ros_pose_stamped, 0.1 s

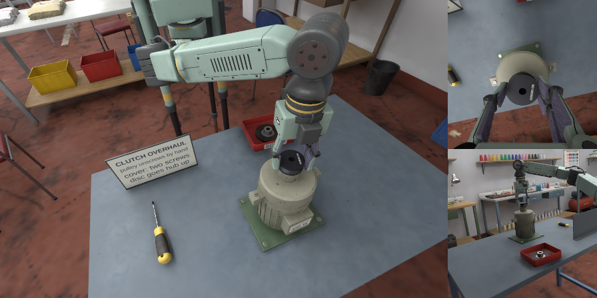R 823 85 246, 0 0 -100, 20 98 0, 54. Base. Camera 1074 -124 628, -66 16 -74, 32 95 -8
pose: {position: {x: 0.8227, y: 0.0845, z: 0.2459}, orientation: {x: 0.101, y: 0.995, z: 0.000, w: 0.001}}
gripper: {position: 0.0543}
base: {forward: 0.0000, left: 0.0000, turn_left: 0.000}

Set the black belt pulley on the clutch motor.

pose: {position: {x: 0.8228, y: 0.0848, z: 0.2450}, orientation: {x: 0.347, y: 0.938, z: 0.000, w: 0.001}}
gripper: {position: 0.0450}
